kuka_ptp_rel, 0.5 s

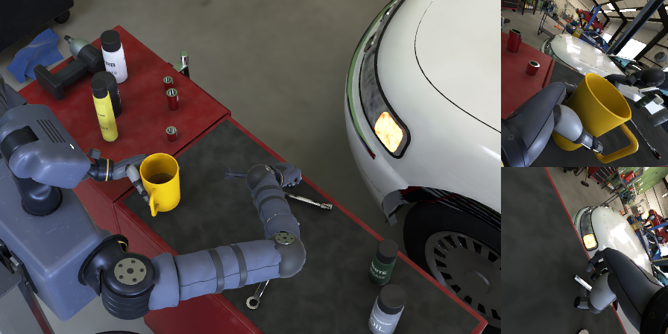R joints 79 30 -109 84 -141 48 -126, 637 -137 18, 11 -24 -97, 92 40 0, 19, tips 17 23 107, 17 71 107, 6 44 74, -10 41 64, -21 40 58. L joints 51 62 -111 122 111 39 22, 399 91 70, 18 -93 -31, -98 -19 0, 96, tips 15 14 122, 21 -106 124, 4 -103 126, -12 -103 122, -28 -100 105. Torso joints 892. Camera -244 -847 1791, 41 39 -83, 70 -71 1

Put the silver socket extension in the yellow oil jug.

R: PTP_REL {A1 -1.90, A2 0.13, A3 -0.52, A4 -1.99, A5 -1.69, A6 -2.94, A7 -0.40}
R: GRIP(19.6)
R: SET_ring({ring_x 0.0, ring_y -0.1, ring_z 1.1})
L: PTP_REL {A1 -0.09, A2 0.06, A3 -0.04, A4 0.17, A5 -0.03, A6 0.16, A7 -0.17}
L: SET_middle({middle_x 0.1, middle_y 7.1, middle_z 0.2})
L: SET_ring({ring_x 0.1, ring_y 7.2, ring_z 0.3})
L: SET_little({little_x -0.1, little_y -2.6, little_z -1.8})
